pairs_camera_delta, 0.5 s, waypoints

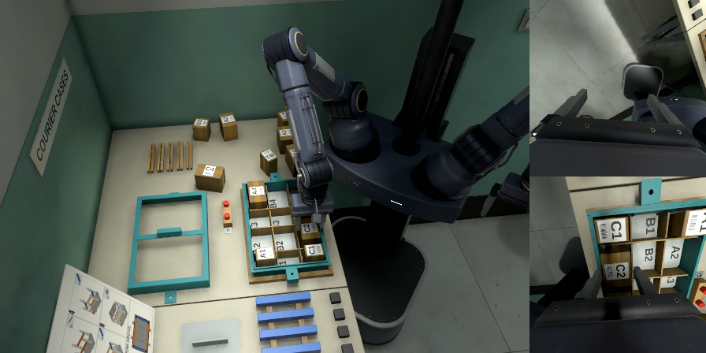R 128 139 1276, 0 67 74, -99 8 -7, 58. L 568 105 1018, 1 67 74, -84 -40 37, 110. Base. Camera 1135, 0 -67 -74

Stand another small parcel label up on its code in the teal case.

R: position x=-60 y=-87 z=+53 rotation rx=+0.0 ry=+10.5 rz=+10.8 grip=+39 | L: position x=+0 y=-1 z=+0 rotation rx=-0.1 ry=+0.0 rz=+0.0 | base forward=+0 left=+0 turn_left=+0.0
